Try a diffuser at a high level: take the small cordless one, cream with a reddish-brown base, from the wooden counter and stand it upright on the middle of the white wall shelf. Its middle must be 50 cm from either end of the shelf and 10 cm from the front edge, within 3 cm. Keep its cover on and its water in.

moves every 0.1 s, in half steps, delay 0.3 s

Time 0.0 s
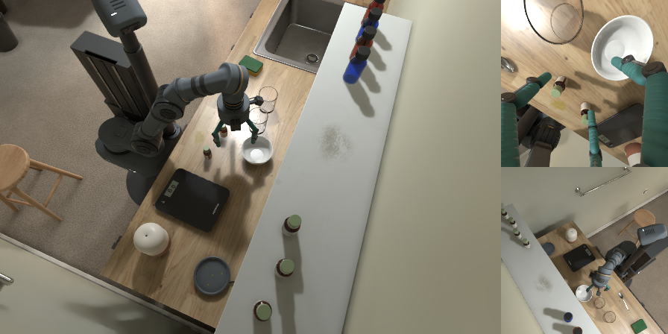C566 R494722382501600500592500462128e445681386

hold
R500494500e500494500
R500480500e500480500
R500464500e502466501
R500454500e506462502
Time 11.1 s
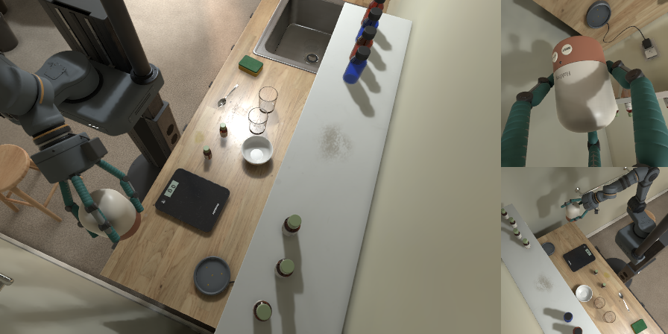C566 R436648282542564436555538574104e360581361

R502466501e500466500
R499466502e500466500
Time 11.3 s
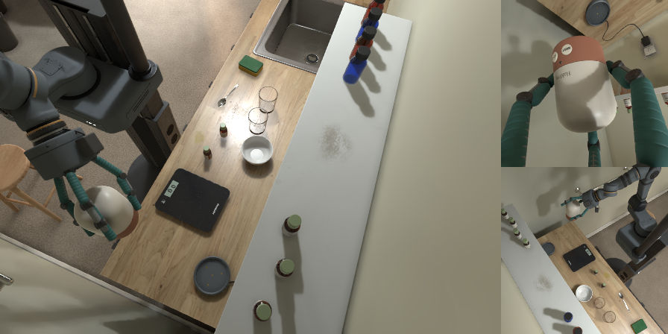C566 R436644282542564436555538574104e360577361

R499464502e498464499
R500460500e500460500
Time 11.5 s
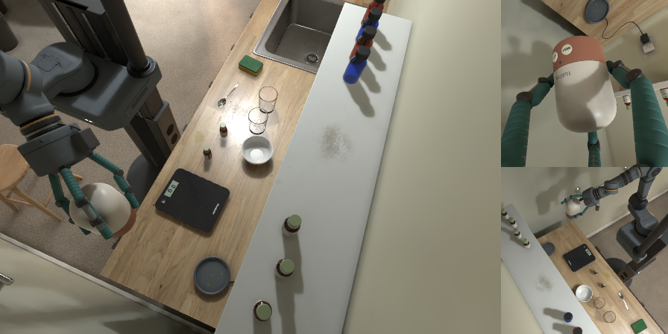C566 R436640282542565436555538574104e360573361

R500460500e500458500
R499464502e500460500
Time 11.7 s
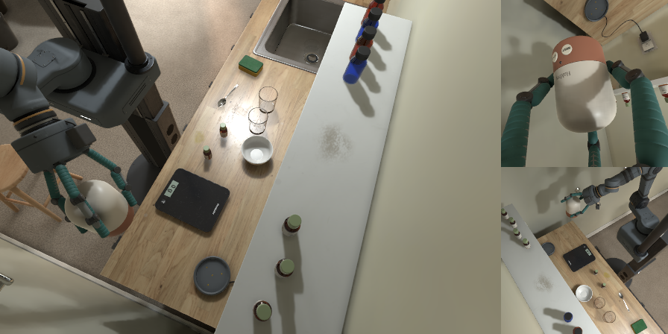C566 R436636282542564436555538574104e360569361

R499472502e501462498
R499478502e501472498
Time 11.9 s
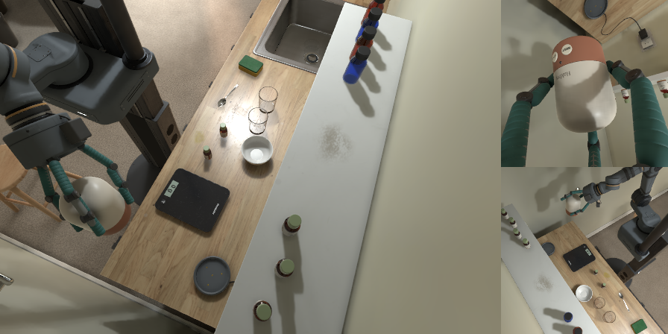C566 R436633282542564436555538574104e360567361

R499484502e500484500
R500488500e500492500
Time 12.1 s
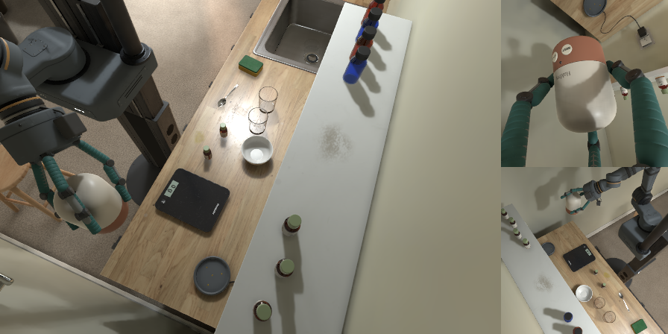C566 R436629282542564436555538574104e360562361

hold
hold
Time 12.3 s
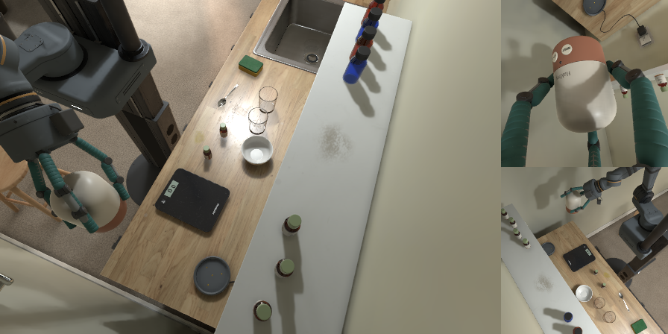C566 R436627282542565436555538574104e360558361

R499498502
hold
